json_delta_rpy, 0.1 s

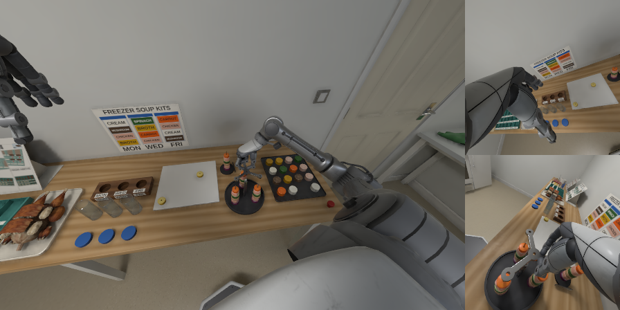R 505 -326 208, -16 7 -98, 41 91 0, 0, tips 18 41 122, 20 62 123, 7 49 68, -11 46 60. L 473 118 636, 0 0 -100, -100 0 0, 104, tips 9 10 133, 25 -112 135, 6 -113 135, -11 -113 131. Base. Head -29 44. Camera 127 -41 763, 62 -35 -70, -49 -87 0

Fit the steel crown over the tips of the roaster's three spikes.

{"right": {"position": {"x": -0.1, "y": 0.0, "z": -0.9}, "rotation": {"roll": 0.0, "pitch": 0.0, "yaw": -0.5}}}
